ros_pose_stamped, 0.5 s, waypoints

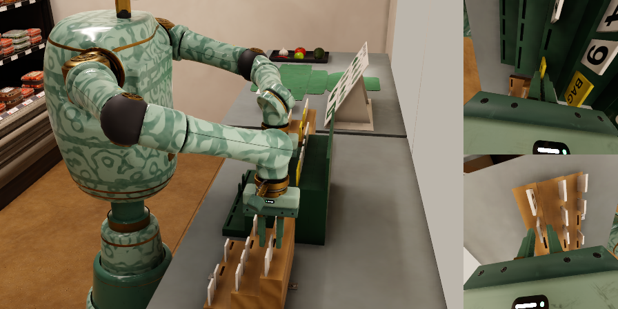R 478 -365 150, 0 1 -100, -100 0 0, 24. L 449 -81 158, 0 1 -100, 100 0 0, 4. Base. Camera 610 -1361 778, -19 90 -39, 98 20 -1
right_pose: {position: {x: 0.4784, y: -0.3651, z: 0.1500}, orientation: {x: -0.708, y: 0.707, z: 0.003, w: 0.002}}
right_gripper: {position: 0.0239}
left_pose: {position: {x: 0.4487, y: -0.0807, z: 0.1579}, orientation: {x: -0.708, y: -0.706, z: -0.004, w: 0.003}}
left_gripper: {position: 0.0039}
base: {forward: 0.0000, left: 0.0000, turn_left: 0.000}

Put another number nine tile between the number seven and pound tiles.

right_pose: {position: {x: 0.4792, y: -0.3653, z: 0.1492}, orientation: {x: -0.707, y: 0.707, z: 0.003, w: 0.002}}
right_gripper: {position: 0.0000}
left_pose: {position: {x: 0.4485, y: -0.0804, z: 0.1487}, orientation: {x: -0.708, y: -0.707, z: -0.004, w: 0.003}}
left_gripper: {position: 0.0000}
